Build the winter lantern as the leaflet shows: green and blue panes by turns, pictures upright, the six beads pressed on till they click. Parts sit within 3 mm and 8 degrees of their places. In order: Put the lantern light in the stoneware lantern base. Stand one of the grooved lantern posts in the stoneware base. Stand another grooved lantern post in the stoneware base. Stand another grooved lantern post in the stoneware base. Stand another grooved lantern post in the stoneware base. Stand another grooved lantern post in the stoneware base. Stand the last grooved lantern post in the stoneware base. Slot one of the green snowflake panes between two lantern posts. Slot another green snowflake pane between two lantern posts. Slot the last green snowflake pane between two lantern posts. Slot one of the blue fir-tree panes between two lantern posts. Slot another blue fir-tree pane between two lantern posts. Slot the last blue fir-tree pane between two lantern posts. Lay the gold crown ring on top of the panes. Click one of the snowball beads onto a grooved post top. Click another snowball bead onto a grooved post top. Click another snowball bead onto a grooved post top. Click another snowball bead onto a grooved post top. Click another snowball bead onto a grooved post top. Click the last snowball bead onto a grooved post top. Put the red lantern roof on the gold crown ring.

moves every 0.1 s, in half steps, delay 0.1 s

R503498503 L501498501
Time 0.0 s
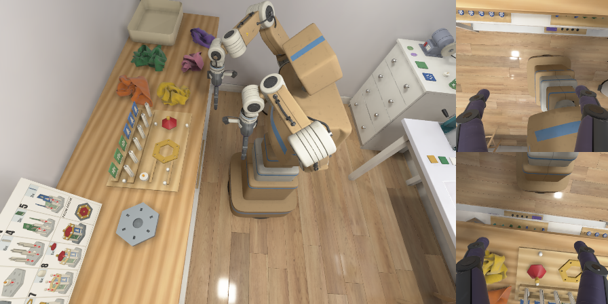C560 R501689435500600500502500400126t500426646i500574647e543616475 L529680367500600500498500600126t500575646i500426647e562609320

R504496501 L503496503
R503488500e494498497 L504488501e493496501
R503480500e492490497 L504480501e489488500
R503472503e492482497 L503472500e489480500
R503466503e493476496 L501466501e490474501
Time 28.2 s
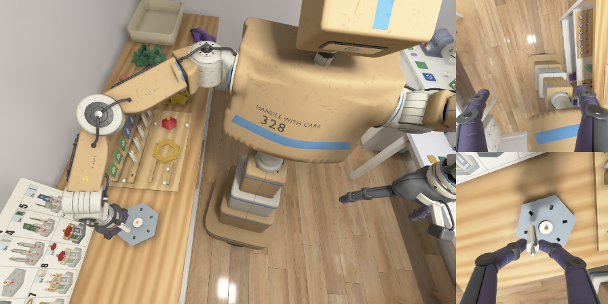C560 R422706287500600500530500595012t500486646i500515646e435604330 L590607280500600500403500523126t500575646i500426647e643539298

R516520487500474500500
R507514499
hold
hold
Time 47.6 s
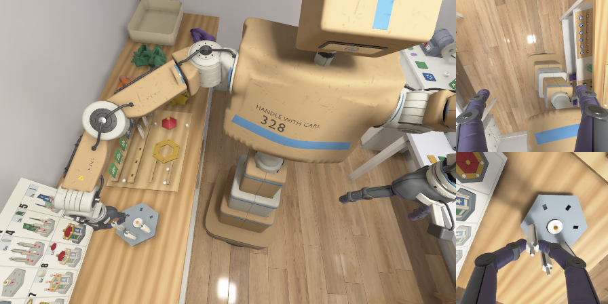C560 R413711290501600499590500544012t500486646i500515646e435610332 L590607280500600500403500523126t500575646i500426647e643539298

R506504503
R503504503
R503506503
R503506503
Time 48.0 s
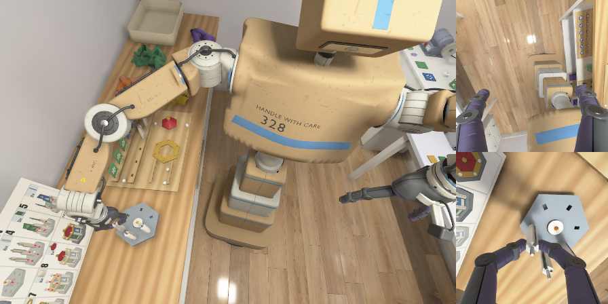C560 R413712290501600499590500544012t500486646i500515646e436611332 L590607280500600500403500523126t500575646i500426647e643539298

R503504503
hold
hold
hold
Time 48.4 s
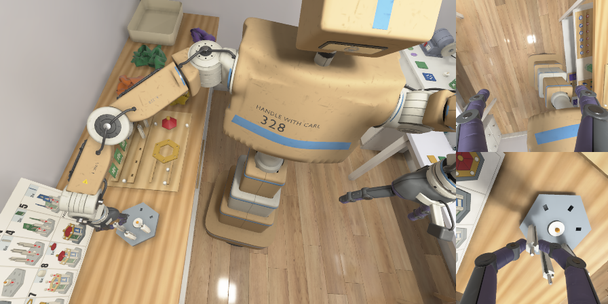C560 R413714290501600499590500544014t500485646i500515646e436613331 L590607280500600500403500523126t500575646i500426647e643539298

Rt500507497i500490496
R503494503t500501500i500499500
Rt500498500i500502500
R503494503t500496500i500504500
R503492503t500492500i500508500
R504490504t500492500
R504474504t500495500
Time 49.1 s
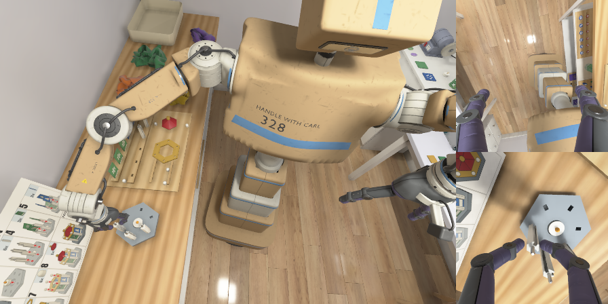C560 R413713290500600499590500544028t500477646i500522647e436612332 L590607280500600500403500523126t500575646i500426647e643539298

R504456504i500502500
R504446513500498500500
R504446527501494499500
R502456557501484499500
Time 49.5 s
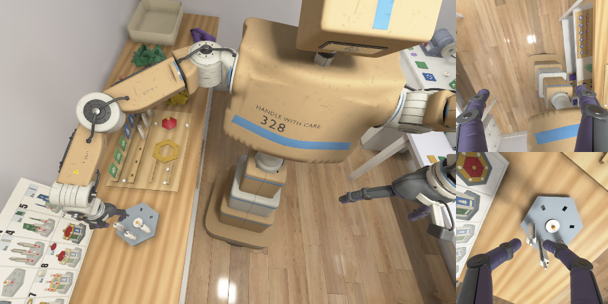C560 R413705292500600498589501545032t500476646i500524647e432607335 L590607280500600500403500523126t500575646i500426647e643539298

R502466588500476500500
R502480608500472500500
R502488616501470499500
R502492619501468499500
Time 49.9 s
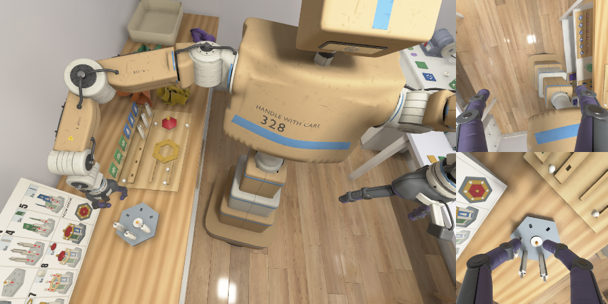C560 R413699315500600499578501563032t500476646i500524647e422600360 L590607281500600500403500523126t500575646i500426647e643539298

R502494619500468500500
R502496619500468500500
R502496616501468499500
R500496615503470500500
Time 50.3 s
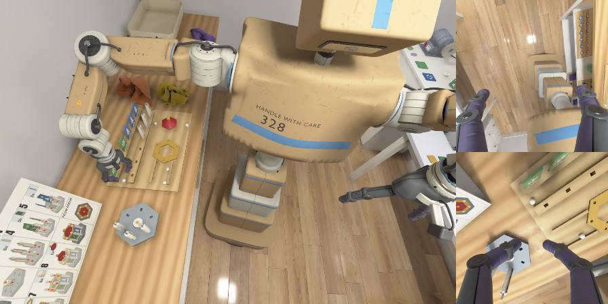C560 R413698337500600498562501578032t500476646i500524647e421600380 L590607280500600500403500523126t500575646i500426647e643539298

R502496616503470500500e529508604
R502496613500468500500e537512604
R502498616500468500500e543508595
R500498617500468500500e546498584
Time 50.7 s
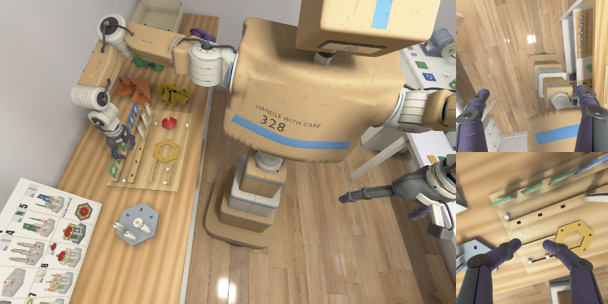C560 R413698366500600499539501592032t500476646i500524647e430602409 L590607280500600500403500523126t500575646i500426647e643540297

R500498617500468500500e549490575
R500500617501468501500e550486568
R502506613501470501500e546484556
R500518598501474501500e535496539
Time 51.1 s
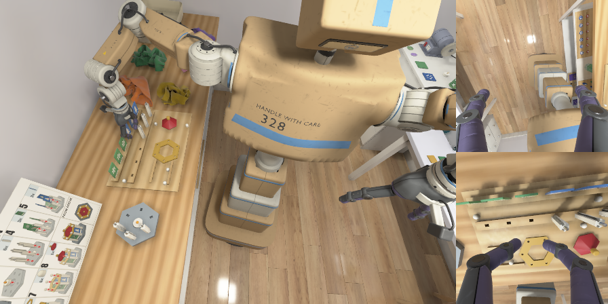C560 R412699391500600499517501599032t500476646i500524647e441599425 L590607280500600500403500523126t500575646i500426647e643540297

R502530576501478501500
R502540542501488501500
R501544516
R503542503
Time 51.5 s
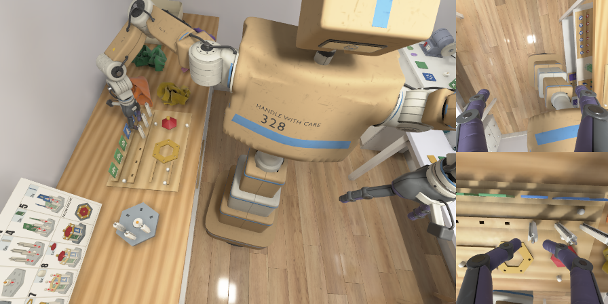C560 R413707402500600500507500600032t500476646i500524647e444600428 L590607280500600500403500523126t500575646i500426647e642540297

R503534500
R501518501
hold
hold
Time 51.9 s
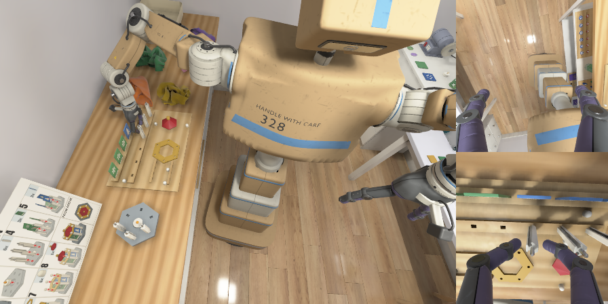C560 R412713402500600500507500600032t500476646i500524647e442604426 L590607280500600500403500523126t500575646i500426647e642540297

hold
R504498501t500505500i500495500
R506498500
Rt500505500i500495500
Rt500505500i500495500
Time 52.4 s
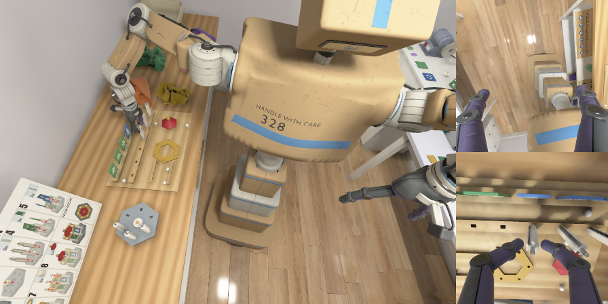C560 R413714401500600500507500600023t500481646i500520647e442604426 L590607280500600500403500523126t500575646i500426647e642540297

R501498501t500505500i500495500
Rt500505500i500495500
Rt500502500i500495500
Rt500504498i500493497
Rt500509496i500485494
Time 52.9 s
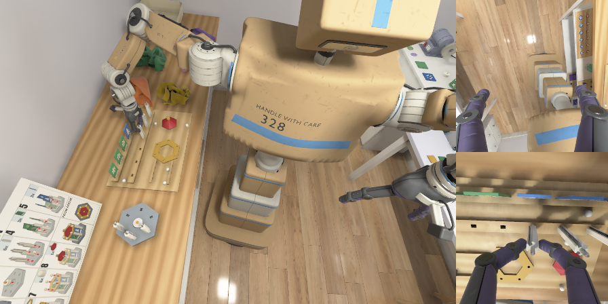C560 R413714401500600500507500600015t500484646i500516647e442604426 L590607280500600500403500523126t500575646i500426647e642540297

R503494500t500514493i500479490
R503478500t500514494i500481491e508494509
R504460499t500514494i500480491
R509454477499506499500
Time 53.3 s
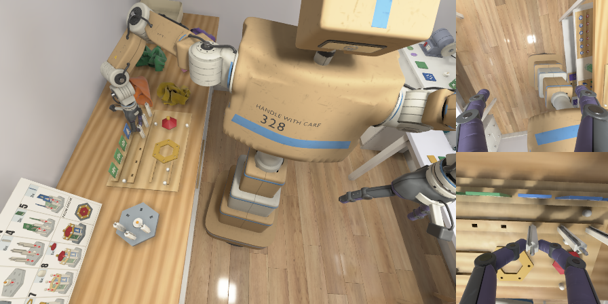C560 R413711401500600500507500600012t500486645i500515646e444602427 L590607280500600500403500523126t500575646i500426647e642540297

R516458453500514500500
R522470425500522500500
R526482404500530500500e468518464
R529492396500532500500
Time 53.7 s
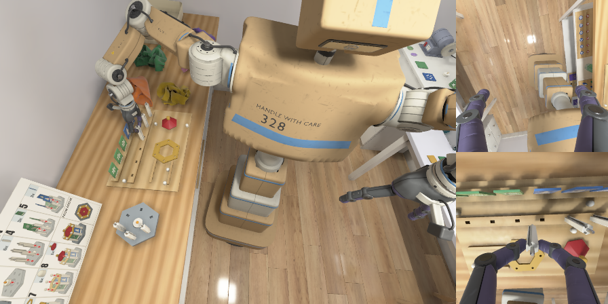C560 R416703389499600500520500598012t500486645i500515646e440602423 L590607280500600500403500523126t500575646i500426647e642540297

R531496394499534499500
R532498396499534499500
R529498396500532500500
R529498393500534500500e446484385
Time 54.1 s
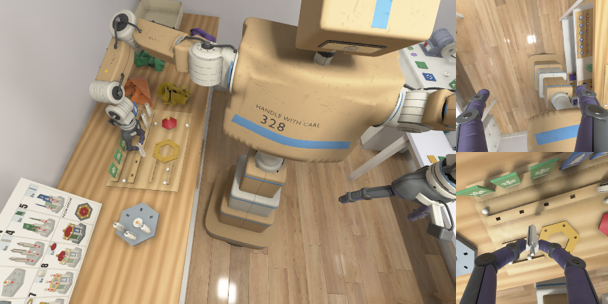C560 R422703368500600500541500591012t500486645i500515646e431604411 L590607280500600500403500523126t500575646i500426647e642540297

R529498396499534499500e457480382
R534500394499534499500e470490381
R534498391499534499500e483496380
R532498393499534499500e495502384
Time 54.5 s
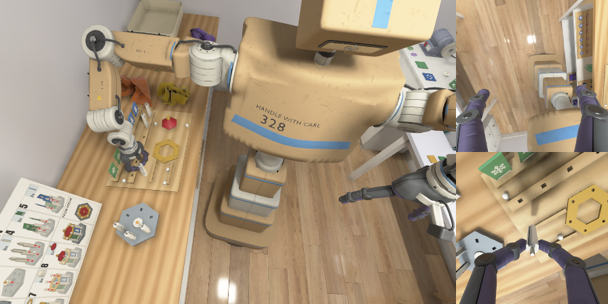C560 R428704344500600500562500578012t500486645i500515646e422601386 L590607280500600500403500523126t500575646i500426647e643540297

R531498397499532501500
R532500396499532501500
R529502396500532500500
R526508410499528499500
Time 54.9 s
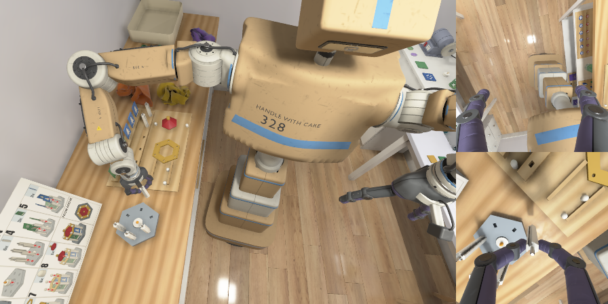C560 R434705320500600500580500560012t500486645i500515646e422602361 L590607280500600500403500523126t500575646i500426647e643539298

R523512430497524500500
R515518458499514501500
R506520483499506501500
R503512494
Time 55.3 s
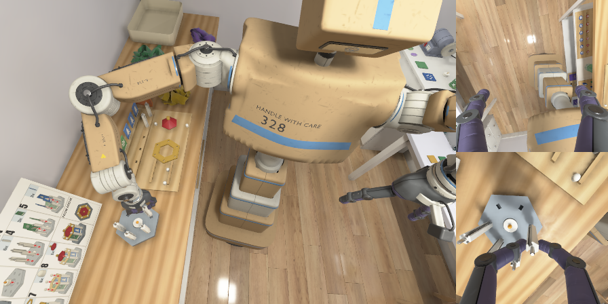C560 R438708304500600501589500546012t500486645i500515646e427605345 L590607280500600500403500523126t500575646i500426647e643539298

hold
hold
hold
hold
R500498503501498499500
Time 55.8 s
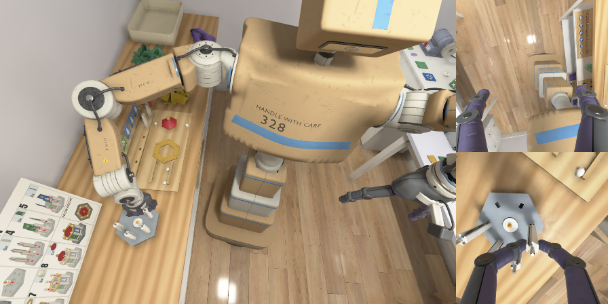C560 R438710303500600500589500545012t500486645i500515646e428606344 L590607280500600500403500523126t500575646i500426647e643539298

R500500503
R503502503
R503504503
R503504503
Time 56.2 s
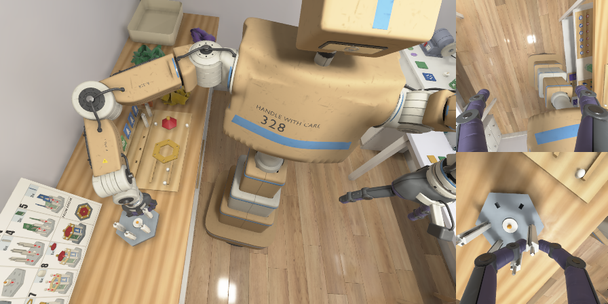C560 R438711303501600501589499545012t500486645i500515646e428607344 L590607280500600500403500523126t500575646i500426647e643539298

R503506503
R503506500
R503506500
R501506501
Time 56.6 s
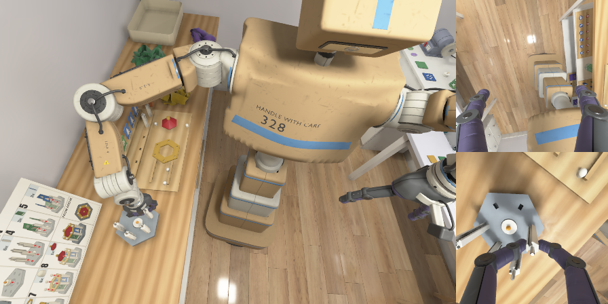C560 R438713303501600501589499545012t500486645i500515646e428608343 L590607280500600500403500523126t500575646i500426647e643539298

R503502503
R503498503
hold
hold
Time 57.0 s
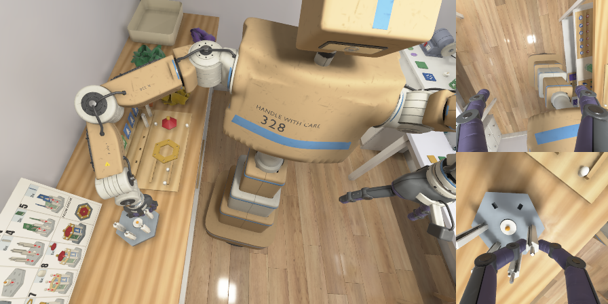C560 R438714303501600501589499545012t500486645i500515646e429608343 L590607280500600500403500523126t500575646i500426647e643539298

hold
Rt500507497i500490496
R501494501t500499500i500499500
Rt500498500i500502500
R504494501t500496500i500504500
R504494501t500493500i500508500
R501490501t500493500
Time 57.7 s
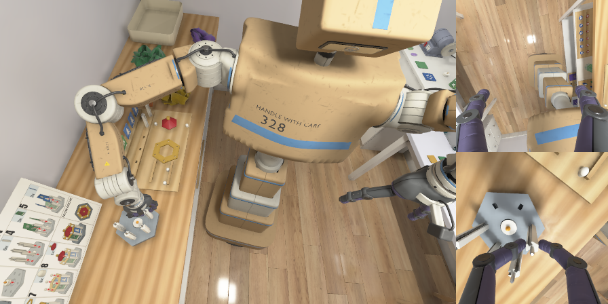C560 R438714303501600501589499545019t500482646i500518646e428608343 L590607280500600500403500523126t500575646i500426647e643539298

R501474501e499482496
R503456503
R501446516
R495446532
